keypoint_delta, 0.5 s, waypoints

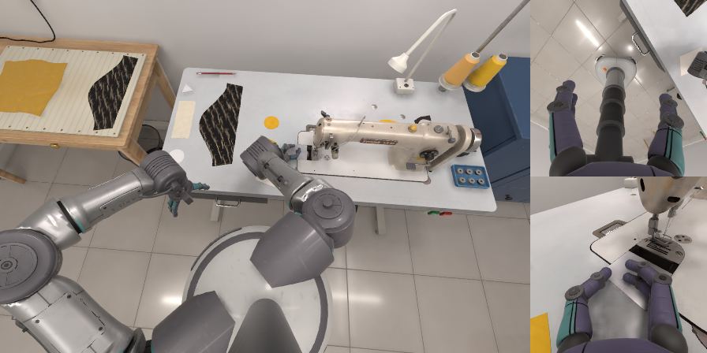R 115 811 443, 71 33 62, 66 0 -75, 12, tips 0 -13 96, 8 12 97, -8 9 95. L -185 579 173, 0 100 0, 76 0 65, 83, tips 0 50 96, 8 -49 97, -8 -49 97. Camera 826, 0 93 38, 100 0 0

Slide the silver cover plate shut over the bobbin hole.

R525503497495502505501502499t500500500i500500500m500510504 L500501501500499500500499500
